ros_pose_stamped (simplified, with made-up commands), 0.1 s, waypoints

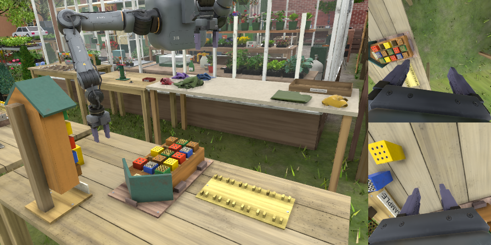R 177 -570 142, 0 0 -100, -25 97 0, 48. L 318 -40 527, 0 0 -100, 0 100 0, 94. Base. Camera 1340 -817 657, -79 48 -38, 54 84 -5
right_pose: {position: {x: 0.1765, y: -0.5702, z: 0.1425}, orientation: {x: -0.128, y: 0.992, z: 0.001, w: 0.002}}
right_gripper: {position: 0.0481}
left_pose: {position: {x: 0.3180, y: -0.0399, z: 0.5274}, orientation: {x: 0.000, y: -1.000, z: 0.001, w: 0.000}}
left_gripper: {position: 0.0940}
base: {forward: 0.0000, left: 0.0000, turn_left: 0.000}

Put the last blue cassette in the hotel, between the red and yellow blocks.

right_pose: {position: {x: 0.1607, y: -0.6717, z: 0.1342}, orientation: {x: -0.103, y: 0.995, z: 0.001, w: 0.002}}
left_pose: {position: {x: 0.3182, y: -0.0407, z: 0.5270}, orientation: {x: 0.000, y: -1.000, z: 0.000, w: 0.000}}
base: {forward: -0.0002, left: -0.0003, turn_left: 0.001}
